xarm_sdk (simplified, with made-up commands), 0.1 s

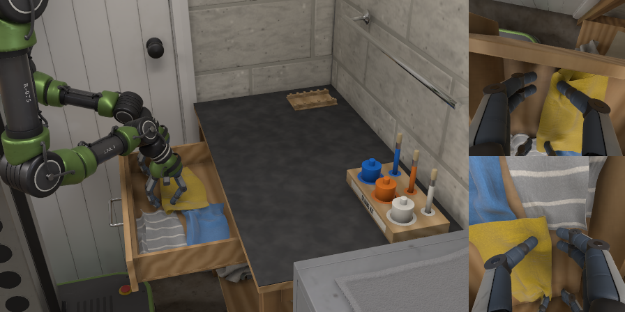R 324 -18 719, -14 0 -99, -99 0 14, 29, tips 0 -23 145, 12 23 147, -12 22 147. L 318 157 715, -7 0 -100, 100 6 -7, 31, tips 0 24 145, 12 -24 147, -12 -23 146. Base. Camera 278 -1309 1649, 17 83 -53, 97 -22 -5
right.set_servo_cartesian([323.8, -17.9, 719.0, 172.1, -0.1, -90.2])
right.set_gripper_position(194)
right.move_thumb(0.0, -23.3, 145.3)
right.move_index(11.5, 22.6, 146.7)
right.move_middle(-11.5, 22.5, 146.8)
left.set_servo_cartesian([317.7, 156.9, 715.2, -176.2, -0.1, 93.6])
left.set_gripper_position(207)
left.move_thumb(0.0, 24.3, 145.3)
left.move_index(11.5, -23.6, 146.6)
left.move_middle(-11.5, -23.5, 146.4)
base.move(0.0, 0.0, 0.0)

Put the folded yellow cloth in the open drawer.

right.set_servo_cartesian([320.1, -17.4, 722.7, 172.1, -0.1, -90.2])
right.set_gripper_position(200)
right.move_thumb(0.0, -24.1, 146.0)
right.move_index(11.5, 23.1, 147.3)
right.move_middle(-11.5, 22.9, 147.3)
left.set_servo_cartesian([314.2, 156.4, 718.8, -176.2, -0.1, 93.6])
left.set_gripper_position(208)
left.move_thumb(0.0, 24.2, 145.3)
left.move_index(11.5, -24.2, 146.4)
left.move_middle(-11.5, -23.9, 146.6)
